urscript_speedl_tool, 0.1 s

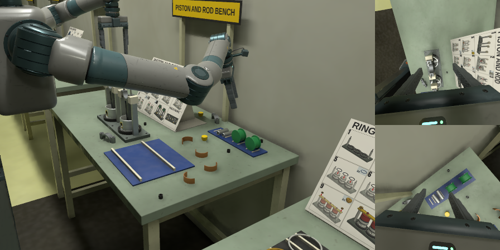R 203 426 1314, 30 94 17, -17 23 -96, 75. L -341 276 1567, 0 100 0, 83 0 56, 100. Base. Camera 604, 0 38 92, 100 -1 0

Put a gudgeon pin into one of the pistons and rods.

speedl(in_tool([0.000, 0.000, 0.000, 0.00, 0.00, 0.00]), a=5) # right
rq_move(105) # right
speedl(in_tool([0.000, 0.000, 0.000, 0.00, 0.00, 0.00]), a=5) # left
rq_move(56) # left
set_base([0.158, -0.061, -0.01])
